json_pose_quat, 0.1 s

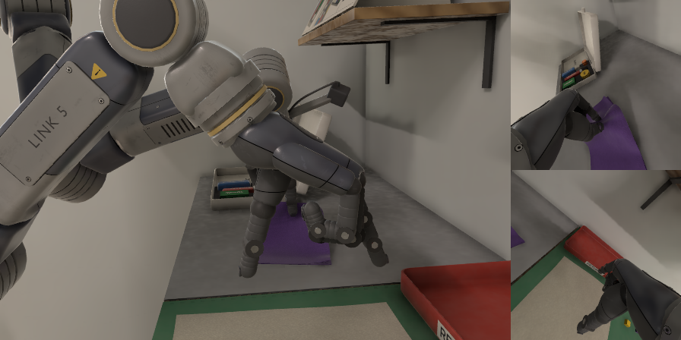R 462 -199 112, 0 0 -100, 100 1 0, 72, tips 15 -12 123, 15 106 124, 6 44 74, -10 40 66, -21 39 60. L 484 111 64, 17 1 -99, 5 -100 0, 0, tips 15 -38 125, 17 -52 126, 7 -45 63, -10 -43 56, -22 -42 51. Base. Camera 396 -544 274, 5 97 -22, 100 -6 -5
{"right": {"position": [0.462, -0.199, 0.112], "rotation": [0.001, 0.705, 0.709, 0.003], "gripper": 0.072, "thumb": [0.015, -0.012, 0.123], "index": [0.015, 0.106, 0.124], "middle": [0.006, 0.044, 0.074], "ring": [-0.010, 0.040, 0.066], "little": [-0.021, 0.039, 0.060]}, "left": {"position": [0.484, 0.111, 0.064], "rotation": [0.002, -0.996, -0.023, -0.086], "gripper": 0.000, "thumb": [0.015, -0.038, 0.125], "index": [0.017, -0.052, 0.126], "middle": [0.007, -0.045, 0.063], "ring": [-0.010, -0.043, 0.056], "little": [-0.022, -0.042, 0.051]}, "base": [0.000, 0.000, 0.000]}

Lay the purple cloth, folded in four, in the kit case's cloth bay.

{"left": {"position": [0.482, 0.114, 0.084], "rotation": [0.002, -0.996, -0.024, -0.087], "gripper": 0.001, "thumb": [0.017, -0.061, 0.115], "index": [0.021, -0.031, 0.116], "middle": [0.007, -0.044, 0.063], "ring": [-0.011, -0.042, 0.056]}}
